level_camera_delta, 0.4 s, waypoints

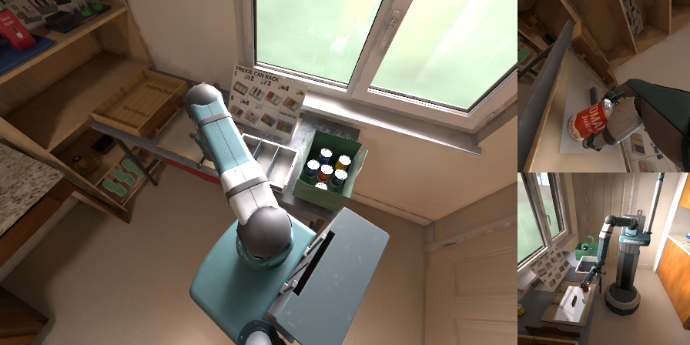R -274 869 697, -1 91 40, -62 -32 72, 76, tips 15 1 125, 22 92 126, 4 92 126. Base. Head -52 58. Camera 1742, 0 85 53, 100 0 0

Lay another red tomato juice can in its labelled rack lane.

R499509499528473468500t500500500i500500500m500500500 B500500500
